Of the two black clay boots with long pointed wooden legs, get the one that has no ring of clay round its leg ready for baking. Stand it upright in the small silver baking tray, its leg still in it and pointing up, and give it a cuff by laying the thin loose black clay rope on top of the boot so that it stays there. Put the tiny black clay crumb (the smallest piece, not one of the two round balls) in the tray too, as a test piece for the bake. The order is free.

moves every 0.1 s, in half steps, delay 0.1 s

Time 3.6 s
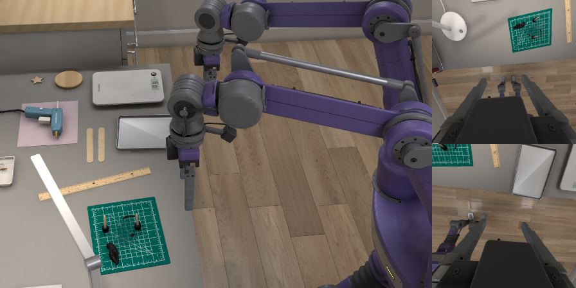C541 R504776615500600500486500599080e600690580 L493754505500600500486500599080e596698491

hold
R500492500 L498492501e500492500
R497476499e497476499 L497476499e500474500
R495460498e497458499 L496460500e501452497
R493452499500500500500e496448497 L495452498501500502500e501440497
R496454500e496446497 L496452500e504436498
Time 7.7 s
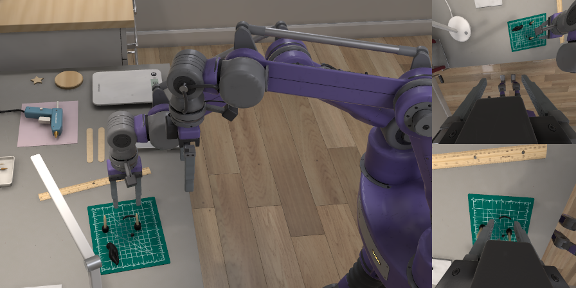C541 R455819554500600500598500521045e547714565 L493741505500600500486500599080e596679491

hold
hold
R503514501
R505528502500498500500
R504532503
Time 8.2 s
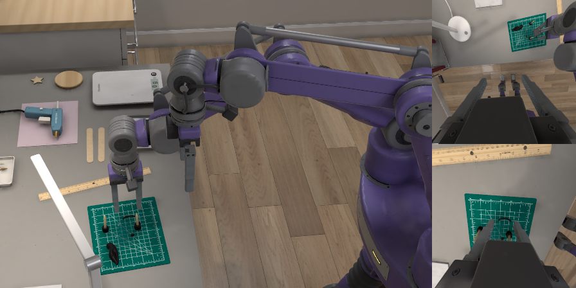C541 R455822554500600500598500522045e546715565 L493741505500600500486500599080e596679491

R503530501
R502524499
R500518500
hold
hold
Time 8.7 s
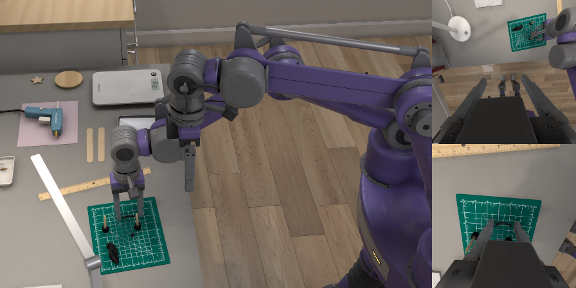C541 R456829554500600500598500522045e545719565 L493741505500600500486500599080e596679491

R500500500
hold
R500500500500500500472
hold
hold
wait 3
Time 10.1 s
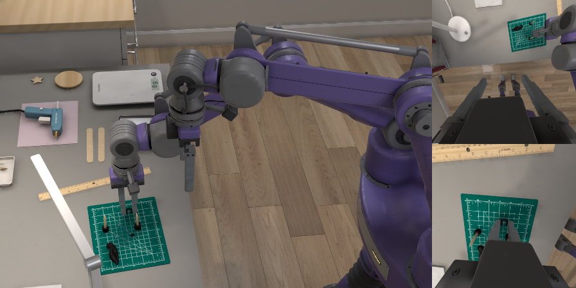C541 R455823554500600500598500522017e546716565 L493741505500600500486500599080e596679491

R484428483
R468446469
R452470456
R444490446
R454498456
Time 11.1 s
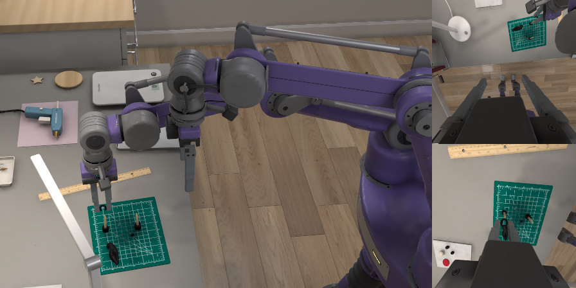C541 R442808541500600500597500522017e542727560 L493741505500600500486500599080e596679491

R501516502
R503530501
R503532501
R503528501
R500528500
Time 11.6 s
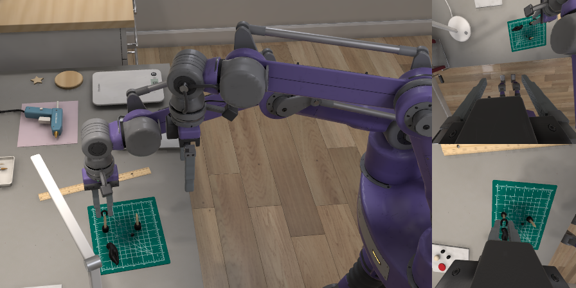C541 R442814541500600500598500522017e542728560 L493741505500600500486500599080e596679491

R500530500
R500532500
R499536498
R499530498
R500520500
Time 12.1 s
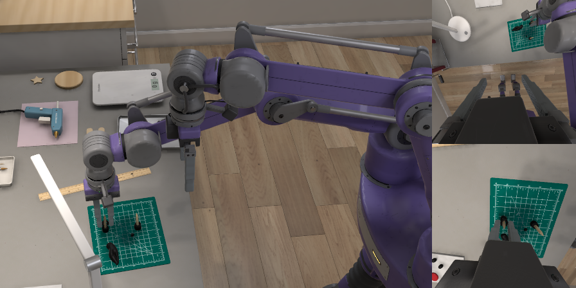C541 R442823541500600500598500522017e540732560 L493741505500600500486500599080e596679491

hold
R500502500
hold
hold
hold
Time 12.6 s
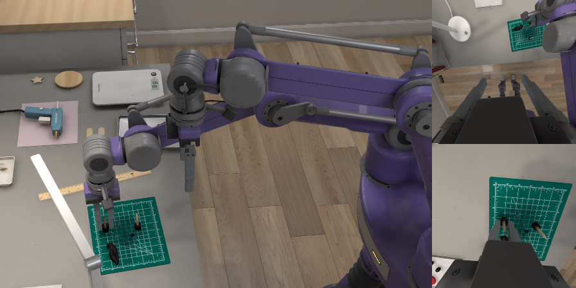C541 R442825541500600500598500522017e540734559 L493741505500600500486500599080e596679491

R500500500500500500495
hold
hold
hold
hold
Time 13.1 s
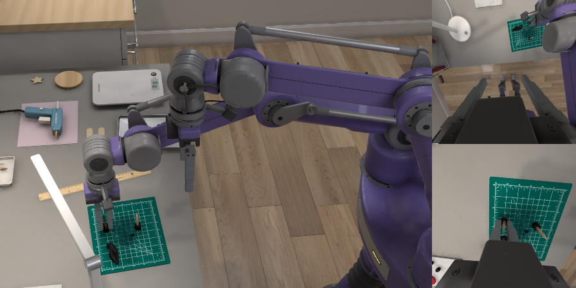C541 R442825541500600500598500522012e540734559 L493741505500600500486500599080e596679491

hold
hold
hold
R500500500500500500516
hold
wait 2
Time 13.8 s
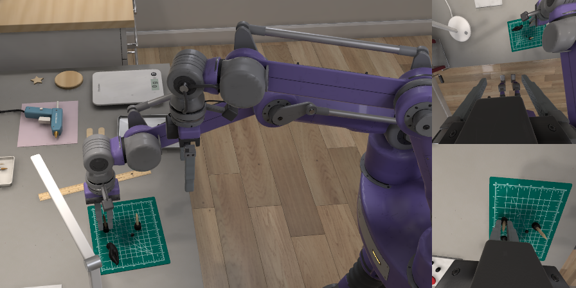C541 R442825541500600500598500522018e540734559 L493741505500600500486500599080e596679491

hold
hold
R498504501
R497512504
R498516505
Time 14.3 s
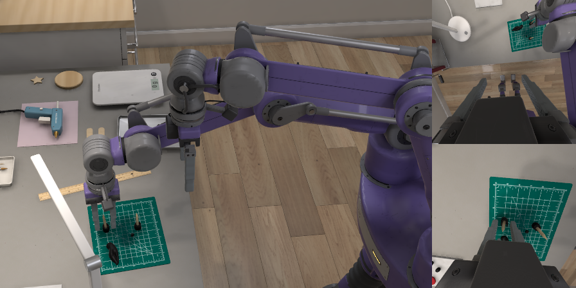C541 R442825541500600500598500522028e540734559 L493741505500600500486500599080e596679491

R498516505
R500512504
hold
hold
hold
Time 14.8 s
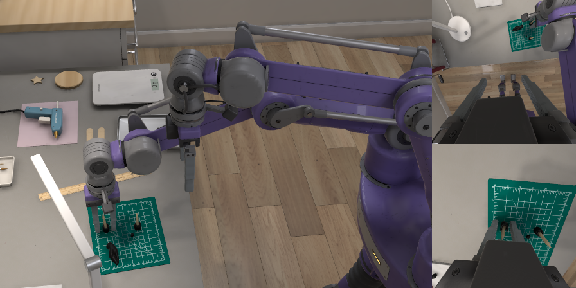C541 R442829542500600500598500522028e539736560 L493741505500600500486500599080e596679491

hold
R499500498500500500497
R500500500500500500496
R500500500
hold
R500500500500500500497
hold
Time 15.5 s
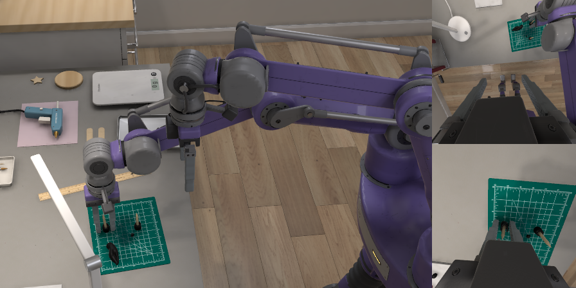C541 R442829542500600500598500522024e539736560 L493741505500600500486500599080e596679491

R500500500500500500497
hold
R500500500500500500497
hold
hold
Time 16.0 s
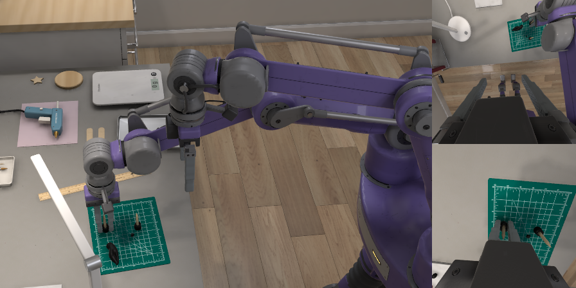C541 R442828542500600500598500522016e539736560 L493741505500600500486500599080e596679491

hold
R500492500
R500476500
R500464500
R500462500
R500472500
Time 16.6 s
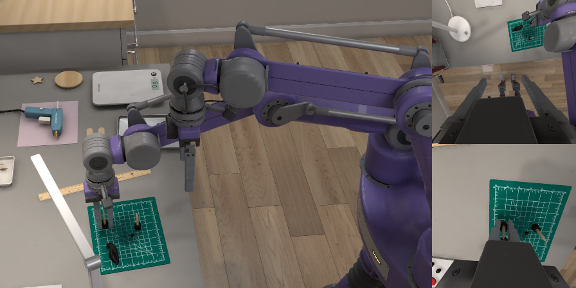C541 R442824542500600500598500522016e540733560 L493741505500600500486500599080e596679491

hold
hold
R500500500
hold
R503498510
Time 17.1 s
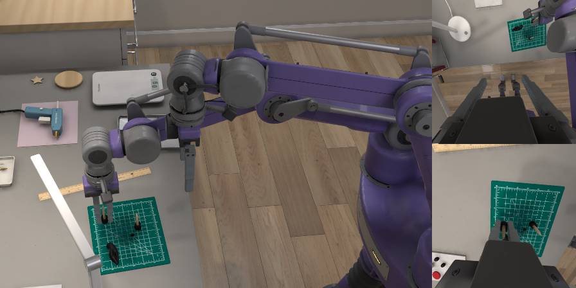C541 R442820542500600500598500522016e540732560 L493741505500600500486500599080e596679491

R507496530
R511492555
R516488577
R520486593
R522488597500502500500
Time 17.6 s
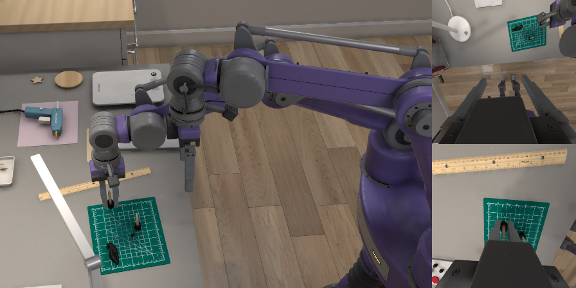C541 R445818556500600500598500522016e542725565 L493741505500600500486500599080e596679491

R522492597502506499500
R520496598502512499500
R520498598500516500500
R522500597500516500500
R523502599502516499500
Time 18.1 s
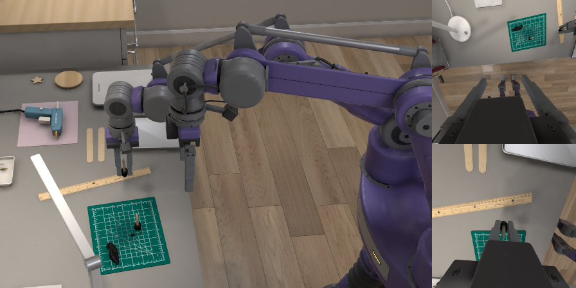C541 R451817583500600500599500512016e546716577 L493741505500600500486500599080e596679491

R521502600502516499500
R520502598500518500500
R522502597500518500500
R523502599500516500500
R523502599500516500500
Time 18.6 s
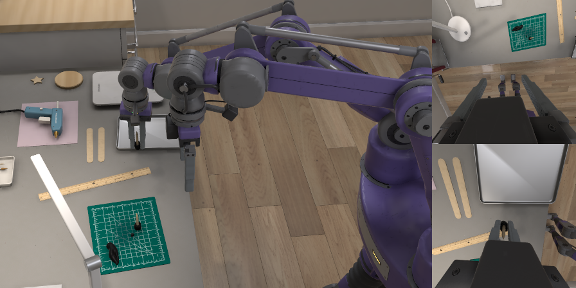C541 R457817611500600500600500496016e548713588 L493741505500600500486500599080e596679491

R520502598502516499500
R519502596502516499500
R518508585500514500500
R515520567500512500500
R511532542500508500500
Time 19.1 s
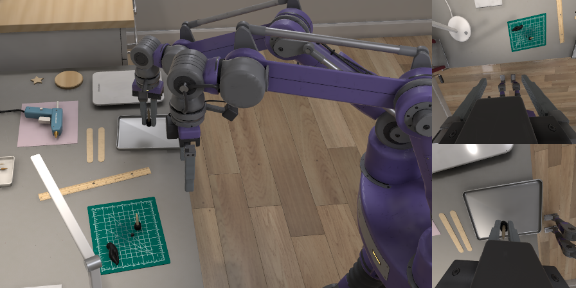C541 R463819636500600500598500482016e550716600 L493741505500600500486500599080e596679491

R505542518
R500538504
R500526500
R500514500
R499506498
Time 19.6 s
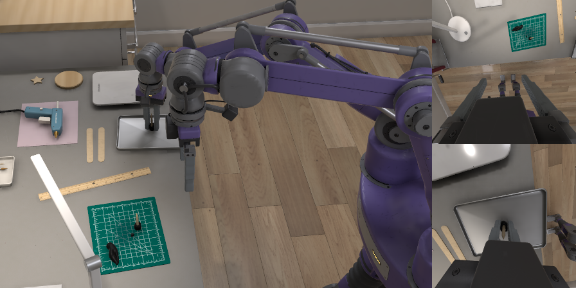C541 R464828640500600500598500479016e548721603 L493741505500600500486500599080e596679491

hold
hold
hold
R500500500500500500514
hold
hold
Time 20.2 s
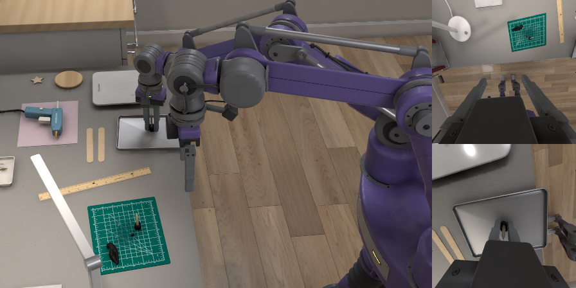C541 R464828640500600500598500479016e548722603 L493741505500600500486500599080e596679491

hold
hold
hold
hold
hold
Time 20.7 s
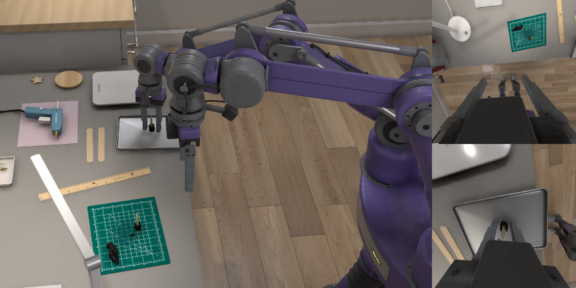C541 R464828640500600500598500479030e548722603 L493741505500600500486500599080e596679491

hold
R500478500
R500452500
R500426500
R501412497
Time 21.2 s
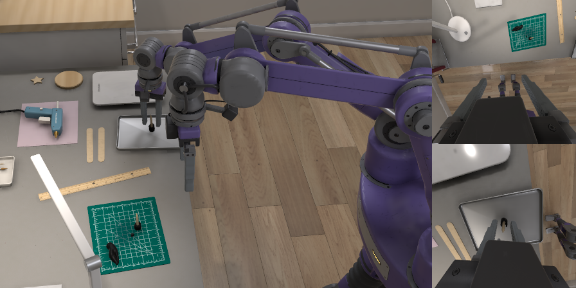C541 R464821640500600500598500479030e549719603 L493741505500600500486500599080e596679491

R500418479
R499438455
R496466428
R495488405
R495500396
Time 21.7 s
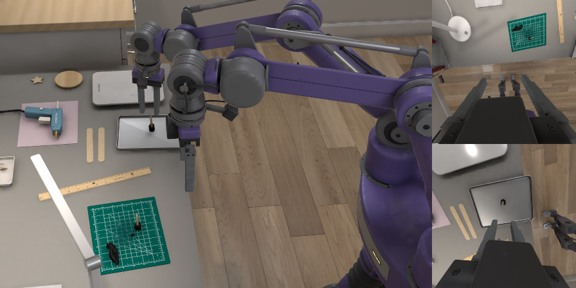C541 R463804628500600500598500479030e554707597 L493741505500600500486500599080e596679491

R495502396500500500488
R495504396
R495506396
R495508396
R496510398
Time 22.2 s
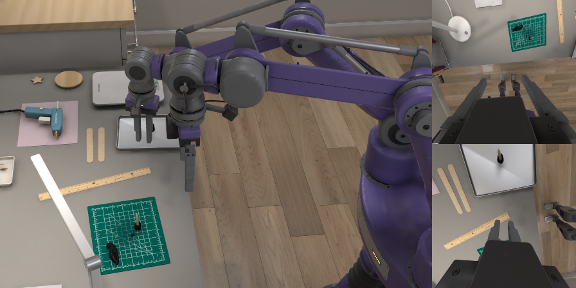C541 R462805599500600500598500479018e555703585 L493741505500600500486500599080e596679491

R494510399
R493510397
R495510396
R495510396
R495510396
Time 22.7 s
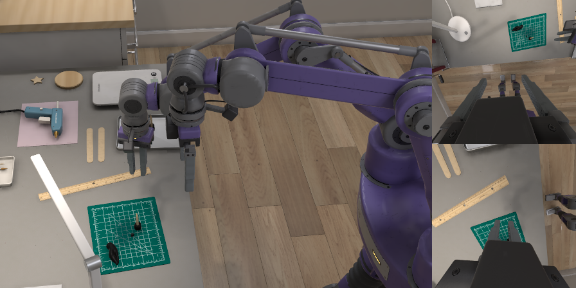C541 R460808570500600501598500479018e554703573 L493741505500600500486500599080e596679491

R496510398
R497508400
R496508407
R497506429
R498504454
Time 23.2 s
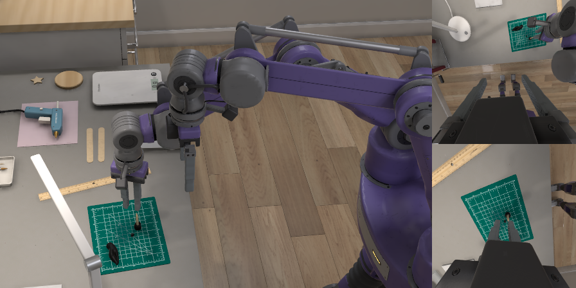C541 R459810543500600500598500480018e552708562 L493741505500600500486500599080e596679491

R499502476
hold
hold
hold
hold
R503518501
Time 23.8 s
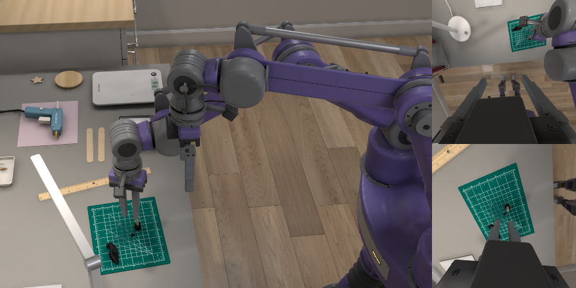C541 R458811538500600500598500479018e551709559 L493741505500600500486500599080e596679491

R503536501 L500500500
R500550500
R499556498
R500552500
R500544500
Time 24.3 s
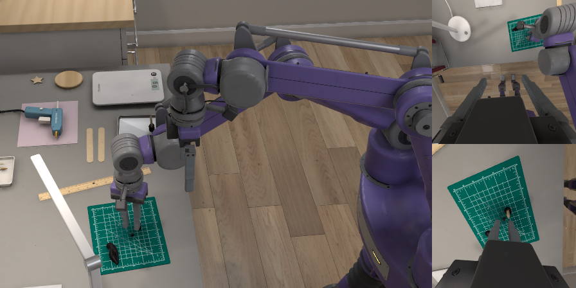C541 R459823538500600500598500479018e548714559 L493741505500600500486500599080e596679491

R500532500
R502520499
R500510500
hold
hold
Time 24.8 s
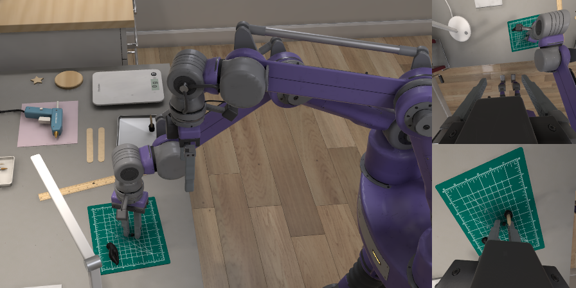C541 R459829538500600500598500479018e546718558 L493741505500600500486500599080e596679491

hold
R500500500500500500497
R500500500500500500496
hold
R500500500500500500497
hold
R500500500500500500497
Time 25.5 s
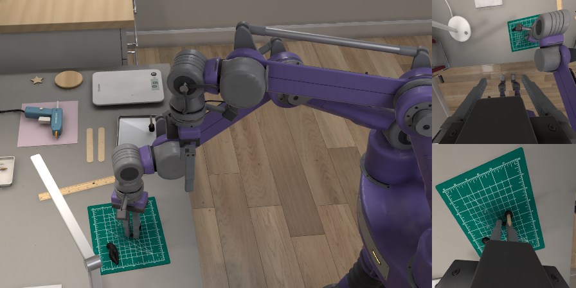C541 R459829538500600500598500479011e546718558 L493741505500600500486500599080e596679491

hold
hold
R500490500
R500472500
R500450500
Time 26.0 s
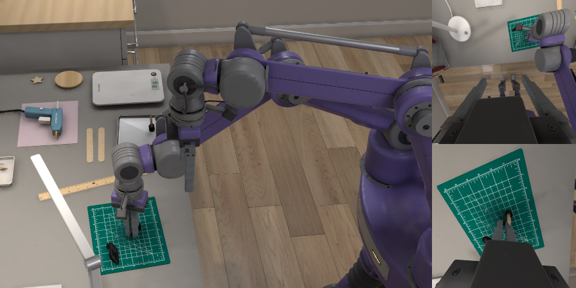C541 R459827538500600500598500479006e546718558 L493741505500600500486500599080e596679491

R500432500
R502434499
R500450500
R500470500
hold
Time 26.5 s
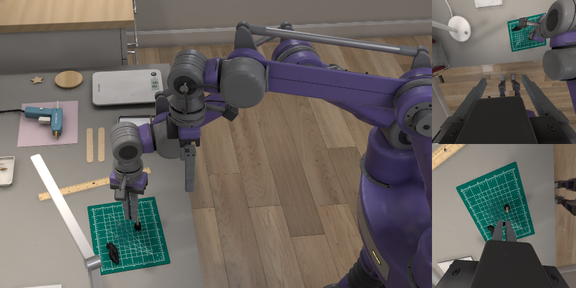C541 R459812538500600500598500479006e551710559 L493741505500600500486500599080e596679491

hold
hold
R500500521
R501498545
R503498571
